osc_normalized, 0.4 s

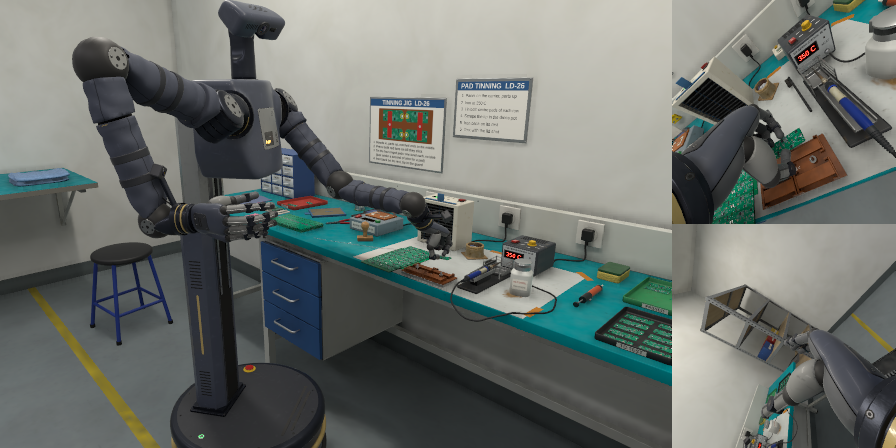R 278 -479 360, 79 59 15, 60 -80 -2, 96, tips 15 -12 123, 21 106 124, 4 106 125, -13 107 122, -28 104 102. L 627 92 62, 8 1 -100, -55 -83 -5, 9, tips 17 -30 106, 18 -64 108, 6 -44 67, -10 -41 60, -21 -40 54. Base. Camera 632 -1345 579, -22 94 -28, 97 23 -1

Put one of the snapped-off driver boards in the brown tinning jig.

[0.000, 0.000, 0.000, 0.000, 0.000, 0.000, -1.00, 0.000, 0.000, 0.000, 0.000, 0.000, 0.000, 0.000, 0.000, 0.000, 0.000, 0.000, 0.000, 0.000, 0.000, 0.000, 0.029, -0.086, -0.086, 0.023, 0.077, -0.026, 0.89, 0.000, 0.000, 0.000, 0.000, 0.000, 0.000, 0.000, 0.000, 0.000, 0.000, 0.000, 0.000, 0.000, 0.000, 0.000, 0.000, 0.000, 0.000]
